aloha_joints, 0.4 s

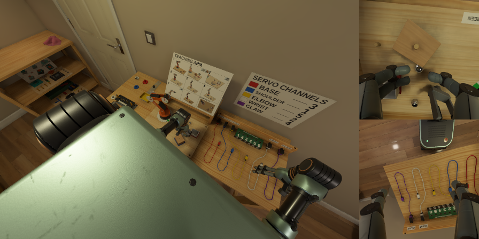R joints 5 0 107 0 -112 -90, 433 -238 221, 0 0 -100, 0 100 0, 126, tips 0 -75 146, 12 74 147, -12 74 147. L joints 1 7 76 7 -77 -80, 410 293 30, 0 0 -100, -20 98 0, 31, tips 0 25 129, 12 -24 130, -12 -24 130. Torso joints 945. Base. Camera 104 45 879, 38 34 -86, 66 -75 0
[0.023, 0.128, 1.320, 0.130, -1.340, -1.404, 0.25, 0.000, 0.025, 0.129, 0.012, -0.024, 0.130, -0.012, -0.024, 0.130, 0.087, 0.001, 1.868, 0.000, -1.955, -1.571, 1.00, 0.000, -0.075, 0.146, 0.012, 0.074, 0.147, -0.012, 0.074, 0.147, 0.945, 0.000, 0.000, 0.000]

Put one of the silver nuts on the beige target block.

[0.058, 0.117, 1.194, 0.122, -1.249, -1.417, 0.25, 0.000, 0.024, 0.129, 0.012, -0.024, 0.131, -0.012, -0.023, 0.130, 0.086, 0.001, 1.869, 0.000, -1.956, -1.571, 1.00, 0.000, -0.075, 0.146, 0.012, 0.074, 0.147, -0.012, 0.074, 0.147, 0.945, 0.000, 0.000, 0.000]
